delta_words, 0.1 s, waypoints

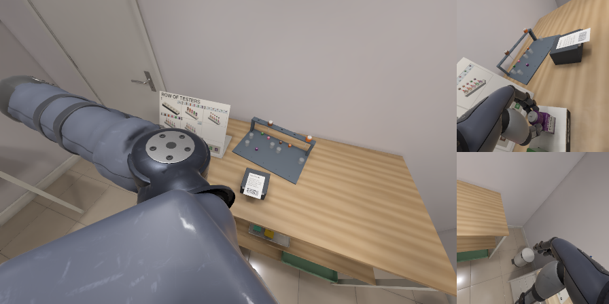R 468 200 -326, 0 100 0, 89 0 46, 96, tips 15 -12 123, 21 106 124, 4 106 125, -13 107 122, -28 104 102. L -163 611 460, 3 100 -2, -90 2 -43, 20, tips 14 -29 124, 24 -64 125, 6 -64 125, -10 -43 56, -22 -42 51. Base. Head 63 51. Camera 725, 0 77 63, 100 0 0

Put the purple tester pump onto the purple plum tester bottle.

R away 1 L down 1 close 14t503479493i498512496m500509497r500500500l501501501 B500500500 E499500
